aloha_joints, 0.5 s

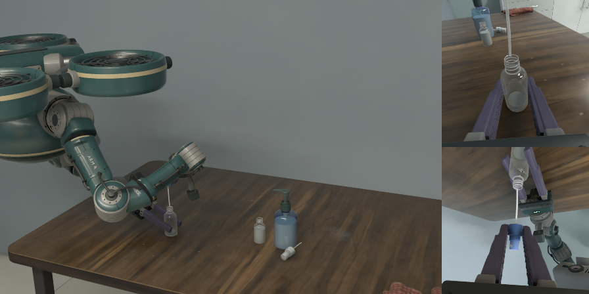R joints -12 45 30 109 104 -95 -65, 270 -243 917, 24 78 -57, -96 29 0, 22. L joints 32 -4 -84 65 -131 5 -17, 275 -245 781, 24 -91 -34, -97 -26 0, 34. Torso joints 517. Camera -661 -1535 1539, 62 72 -31, 75 -66 -2
[0.552, -0.065, -1.457, 1.135, -2.289, 0.095, -0.303, 0.42, -0.210, 0.787, 0.532, 1.910, 1.810, -1.656, -1.138, 0.27, 0.517]

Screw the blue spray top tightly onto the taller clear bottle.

[0.550, -0.066, -1.456, 1.135, -2.291, 0.099, -0.303, 0.37, -0.226, 0.718, 0.448, 1.800, 1.718, -1.612, -1.302, 0.22, 0.517]
